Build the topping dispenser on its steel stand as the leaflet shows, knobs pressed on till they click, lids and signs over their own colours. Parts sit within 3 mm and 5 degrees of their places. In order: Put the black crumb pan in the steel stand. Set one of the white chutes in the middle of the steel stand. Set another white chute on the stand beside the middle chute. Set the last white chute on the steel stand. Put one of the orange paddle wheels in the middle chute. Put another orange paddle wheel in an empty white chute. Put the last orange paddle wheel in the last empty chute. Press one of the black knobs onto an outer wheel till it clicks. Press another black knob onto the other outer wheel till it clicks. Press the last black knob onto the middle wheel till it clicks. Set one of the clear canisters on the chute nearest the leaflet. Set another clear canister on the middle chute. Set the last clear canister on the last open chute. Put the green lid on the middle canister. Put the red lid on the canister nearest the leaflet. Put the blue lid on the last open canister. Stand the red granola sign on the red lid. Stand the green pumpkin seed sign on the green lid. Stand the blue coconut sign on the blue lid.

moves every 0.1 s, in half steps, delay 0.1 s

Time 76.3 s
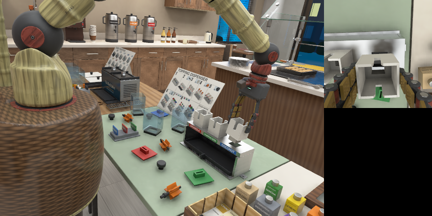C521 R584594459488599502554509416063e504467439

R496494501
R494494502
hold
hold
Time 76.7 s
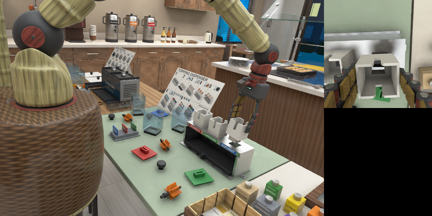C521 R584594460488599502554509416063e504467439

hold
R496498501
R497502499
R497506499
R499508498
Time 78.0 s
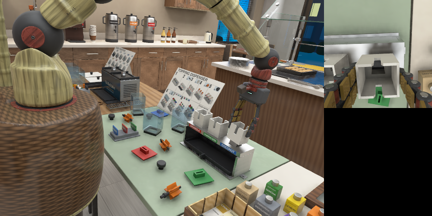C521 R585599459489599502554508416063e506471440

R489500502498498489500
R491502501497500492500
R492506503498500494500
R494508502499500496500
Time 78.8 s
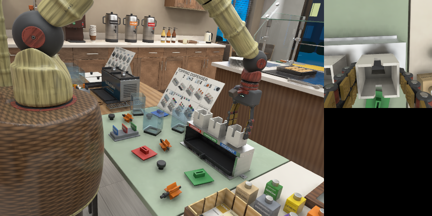C521 R583602460499600500555501417063e502466441

R496506501
hold
R497500499
hold
hold
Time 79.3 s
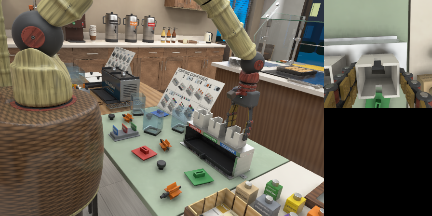C521 R583603460501600500555499417063e502467441

R497496499
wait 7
R497496499500500500513
hold
hold
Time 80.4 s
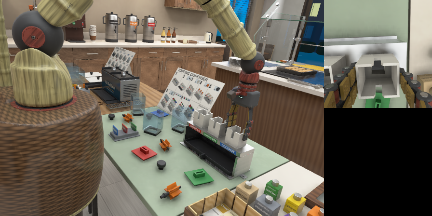C521 R583603460500600500555500417063e502467441

hold
hold
hold
hold
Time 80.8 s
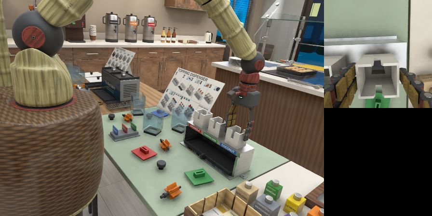C521 R583603460500600500555500417074e502467441

hold
R496488501
R494462502
R485436506500502500500
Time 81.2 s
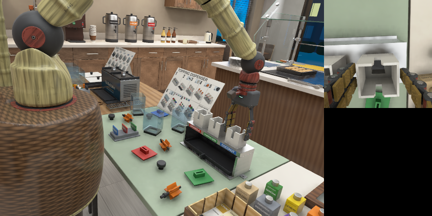C521 R582602460500600500555500417076e502466441

R453426520500504500500
R416440536500506500500
R387474551500508500500
R374506557499508503500
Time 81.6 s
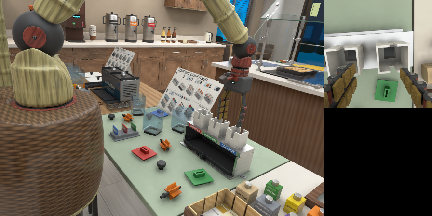C521 R572590465501600500552499415076e493455442

R371528559499508503500
R374532560501510502500
R372538557501510502500
R373542556501508502500
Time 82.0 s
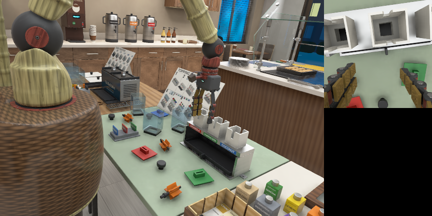C521 R549595476501600500547499412076e482448449

R378554555501508502500
R387566551501508502500
R406586543501506502500
R428596533501506502500
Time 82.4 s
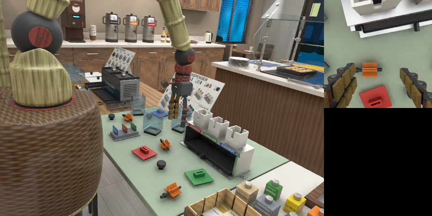C521 R522608489501600499541499409076e474448458

R455588519
R478568508
R493542500
R499520498
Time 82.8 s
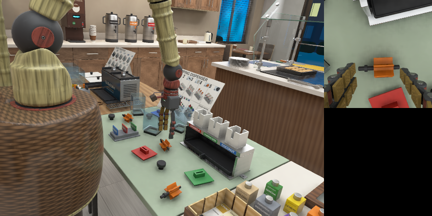C521 R514625493500600499539499408076e477459466

R502504499
hold
hold
R499498498
hold
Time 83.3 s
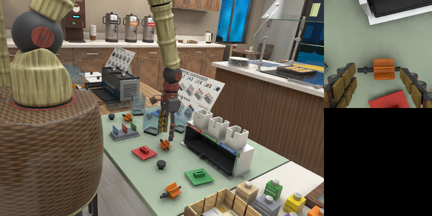C521 R514627493500600500539500408076e478461467

R499498496
R501498494
hold
hold
hold
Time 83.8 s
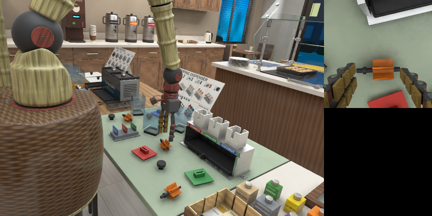C521 R514627492500600500539500408076e478461467

R499496498500500500536
hold
R499498498
hold
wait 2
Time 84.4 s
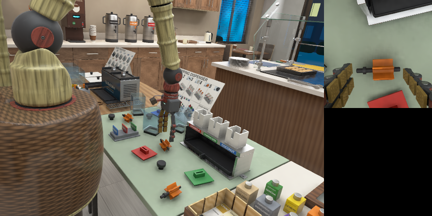C521 R514627492500600500539500408090e478461467

hold
hold
hold
hold
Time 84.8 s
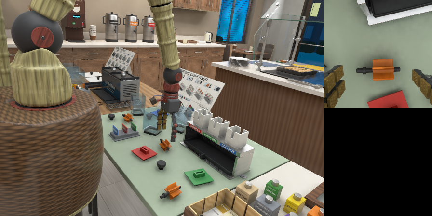C521 R514627492500600500539500408112e478461467

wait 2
R499504498
R499528498
R498554497
R496564498
R500554500
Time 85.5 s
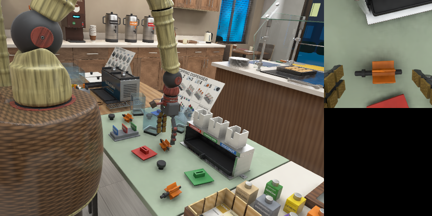C521 R514633492500600500539500408112e481466469

R499528498
hold
hold
R499496498
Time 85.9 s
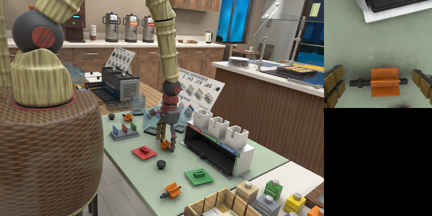C521 R514641492500600500539500408112e483472470

R499498498500502500470
hold
hold
hold
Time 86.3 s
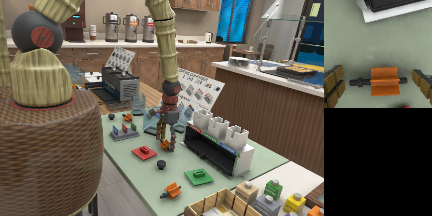C521 R514640492500600500539500408112e483472470

hold
hold
hold
hold
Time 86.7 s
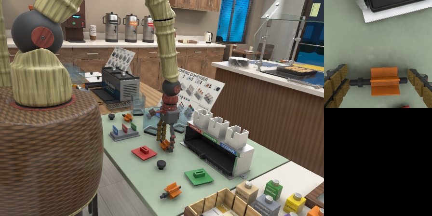C521 R514640492500600500539500408096e483472470

hold
hold
hold
R502482499500498500500
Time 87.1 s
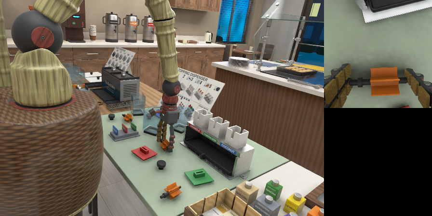C521 R514640492500600500539500408090e483472470

R503456498502496499500
R514422493502482499500
R526396485500464500500
R543388475498444501500
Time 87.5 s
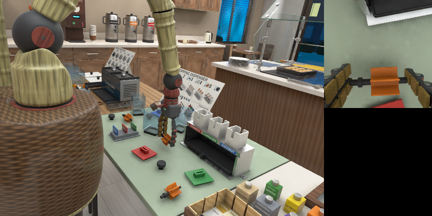C521 R516630491501600501546500411090e481466468

R556396469498428501500
R564410466498420501500
R567418466498416501500
R568420465500414500500
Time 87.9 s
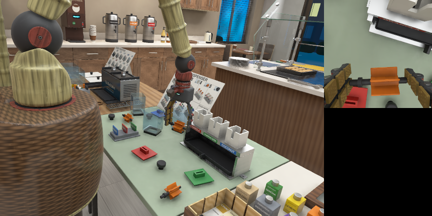C521 R527610485500600501583500445090e478452458

R568422465500414500500
R571426469499414498500
R576430472499416498500
R584440481499418498500
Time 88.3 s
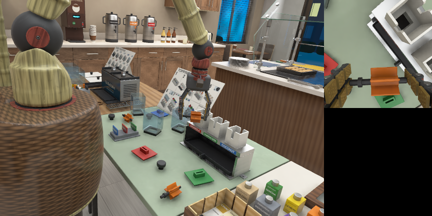C521 R541595479500600501600500503090e478446450

R593452490500422500500
R590476504499438498500
R582500517499460498500
R554516519499480498500
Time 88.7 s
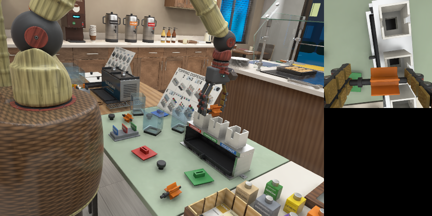C521 R560588478499600500587501550090e484448448

R527518515
R507510507
hold
hold
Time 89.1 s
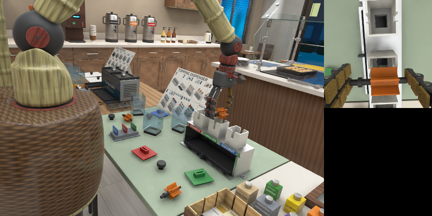C521 R566592480500600500584500555090e490454450

hold
R498498501
hold
R497496502
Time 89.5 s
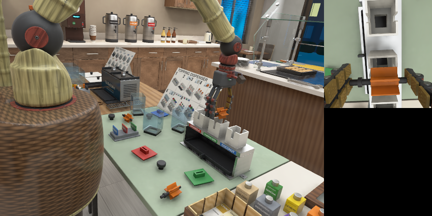C521 R566592480500600500584500554090e490454450

R495496503
hold
hold
hold
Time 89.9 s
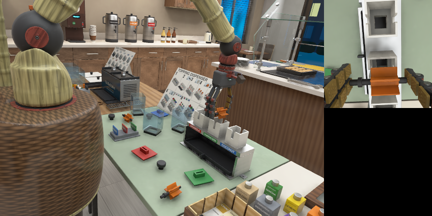C521 R566592481500600500584500554090e490455450

R497508499500498500500
R497522499
R496534498
R497534499
R497534499
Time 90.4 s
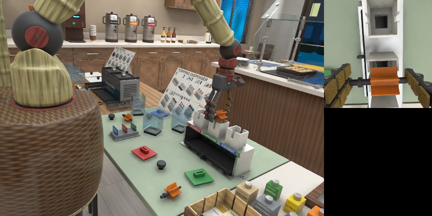C521 R566596480499600500583501555090e491457451

R497532499
R496532501
R498528501
R497520499
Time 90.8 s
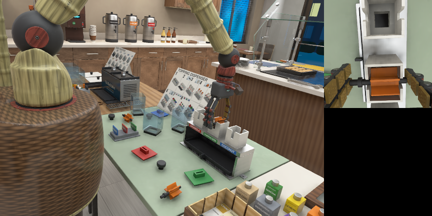C521 R566604480499600500583501555090e494462452

R497514499
R497504499
hold
hold
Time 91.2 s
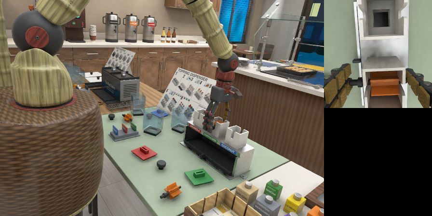C521 R566607480500600500583500555090e495464452

hold
R496498501500500500521
hold
hold
hold
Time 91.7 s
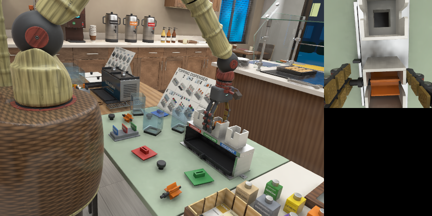C521 R566607480500600500583500555091e495464452

hold
hold
hold
hold
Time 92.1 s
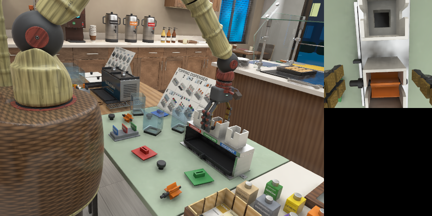C521 R566608480500600500583500555112e495464453

R497480499
R496452498
R486430483500498500500
R465426456
R445448426500496500500
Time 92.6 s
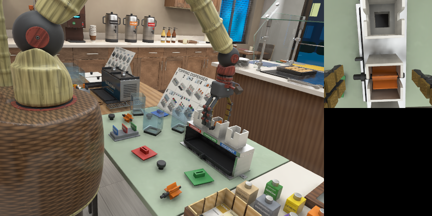C521 R565600480500600500583500556112e492459451

R430480405500496500500
R421512396500496500500
R423528395498496501500
R423532395498496501500
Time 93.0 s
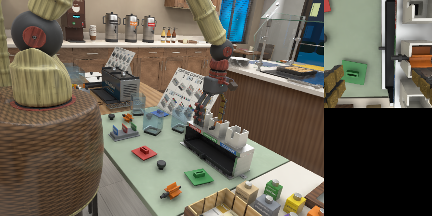C521 R552595462501600501582499558112e484447441

R423534395498496501500
R420532395498496501500
R420532395498494501500
R423536398
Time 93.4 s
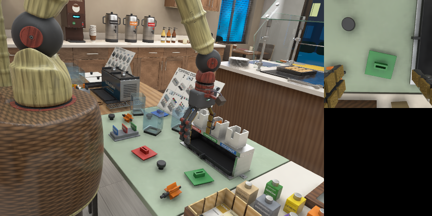C521 R537602441501600501580499560112e480445431

R424544400498496501500
R429556408498496501500
R441568421
R459572443497498499500
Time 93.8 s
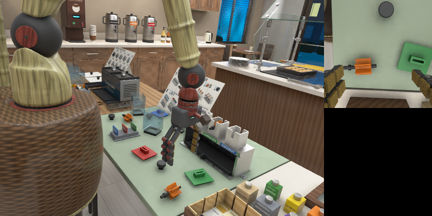C521 R522612420500600501578499563112e479446419

R476564468
R489546488
R496526498
R496510501
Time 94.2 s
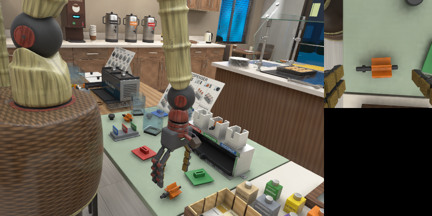C521 R516625412500600501577499564112e485455414

hold
R497498499
R499498498500500500500
hold
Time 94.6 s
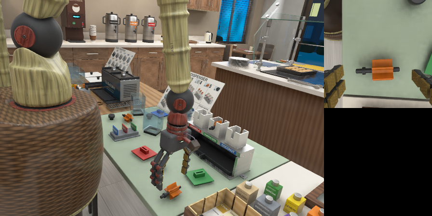C521 R516627412500600500577500564112e486457414

hold
R497524499
R497552499
R496566498500498500500
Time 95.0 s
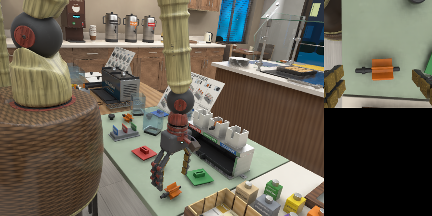C521 R516627412500600500577500564112e487458414

R499554498
R497532499
hold
hold
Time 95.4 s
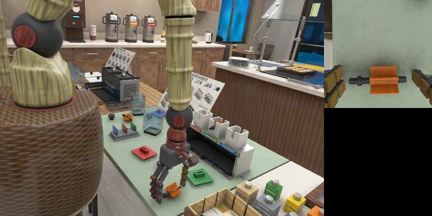C521 R516640412500600500576500565112e493468413

hold
R497496499500500500471
hold
hold
hold
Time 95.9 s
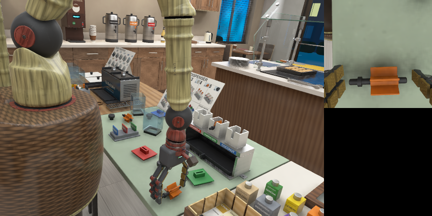C521 R516640412500600500576500565112e493468413

hold
hold
hold
hold
